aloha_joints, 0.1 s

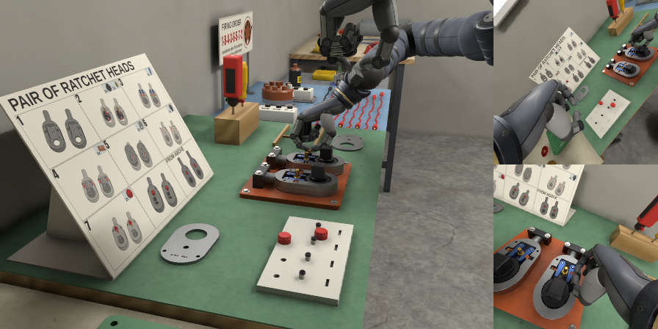R joints 59 76 -76 133 34 -61 97, 470 -257 40, 15 31 -94, 94 -35 4, 0, tips 17 36 106, 19 54 108, 6 44 68, -10 41 60, -22 40 55. L joints 85 44 -45 107 86 -96 19, 502 160 303, -1 0 -100, -76 65 0, 5, tips 18 -33 106, 18 -62 108, 7 -44 74, -10 -40 66, -22 -39 59. Torso joints 682. Base. Camera 681 778 422, -6 -93 -37, -100 6 0
[1.486, 0.768, -0.792, 1.867, 1.497, -1.674, 0.325, 0.05, 0.018, -0.033, 0.106, 0.018, -0.062, 0.108, 0.007, -0.044, 0.074, -0.010, -0.040, 0.066, -0.022, -0.039, 0.059, 1.022, 1.335, -1.321, 2.329, 0.594, -1.061, 1.693, 0.00, 0.017, 0.036, 0.106, 0.019, 0.054, 0.108, 0.006, 0.044, 0.068, -0.010, 0.041, 0.060, -0.022, 0.040, 0.055, 0.682, 0.000, 0.000, 0.000]

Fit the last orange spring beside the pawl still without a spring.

[1.486, 0.768, -0.792, 1.867, 1.497, -1.674, 0.325, 0.05, 0.018, -0.032, 0.107, 0.018, -0.062, 0.108, 0.007, -0.044, 0.074, -0.010, -0.040, 0.066, -0.022, -0.039, 0.059, 1.016, 1.336, -1.323, 2.325, 0.586, -1.053, 1.695, 0.00, 0.018, 0.039, 0.105, 0.019, 0.051, 0.107, 0.006, 0.044, 0.067, -0.010, 0.041, 0.060, -0.022, 0.040, 0.055, 0.682, 0.000, 0.000, 0.000]
